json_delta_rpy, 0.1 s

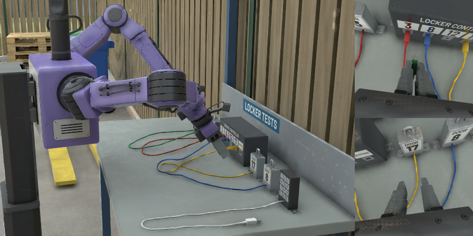R 522 -229 971, 53 -9 -84, -17 -98 -1, 29. L 569 52 965, 53 -8 -84, -16 -99 0, 11. Base. Camera -169 -1589 1506, 35 90 -27, 93 -36 0

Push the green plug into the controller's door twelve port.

{"right": {"position": {"x": -8.2, "y": -21.9, "z": -1.0}, "rotation": {"roll": 0.2, "pitch": 0.2, "yaw": -0.3}}, "left": {"position": {"x": 3.7, "y": -16.8, "z": -1.6}, "rotation": {"roll": -0.2, "pitch": -0.1, "yaw": 0.6}, "grip": 0.01}}
